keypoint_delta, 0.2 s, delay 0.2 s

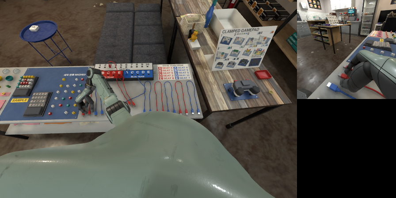R -415 768 313, 17 82 -55, -96 0 -30, 11, tips 21 35 149, 21 78 150, 8 52 89, -13 49 80. Base. Camera 786, 0 88 47, 100 0 0

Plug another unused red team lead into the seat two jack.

R500501499492501499508501503t498506500i500494500m500500500r500500500
